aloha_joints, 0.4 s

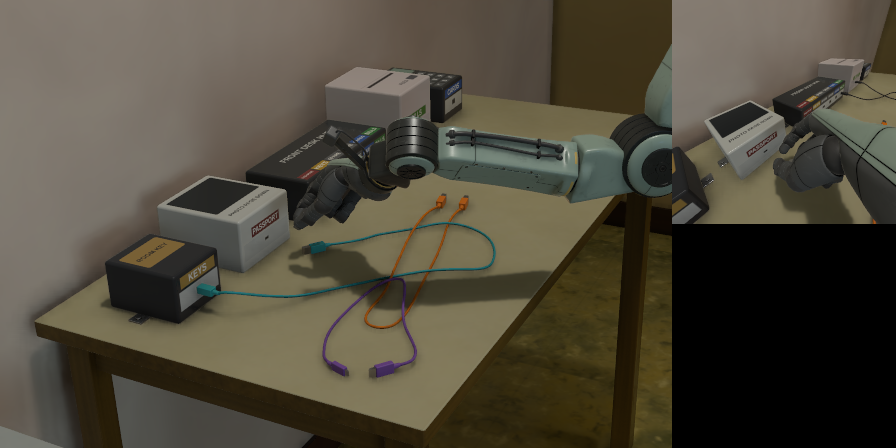R joints -2 18 85 -42 -73 112, 736 -111 79, 64 -3 -77, -7 -100 -2, 0, tips 27 59 144, 27 94 150, 7 49 77, -13 45 71. Torso joints 665. Base. Camera 746 1461 805, -3 -91 -42, -100 6 -5
[-0.037, 0.315, 1.486, -0.731, -1.272, 1.953, 0.00, 0.027, 0.059, 0.144, 0.027, 0.094, 0.150, 0.007, 0.049, 0.077, -0.013, 0.045, 0.071, 0.665, 0.000, 0.000, 0.000]

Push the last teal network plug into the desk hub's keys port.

[0.070, 0.147, 1.599, -0.766, -1.035, 1.709, 0.00, 0.027, 0.059, 0.144, 0.027, 0.094, 0.150, 0.007, 0.049, 0.077, -0.013, 0.045, 0.070, 0.665, 0.000, 0.000, 0.000]
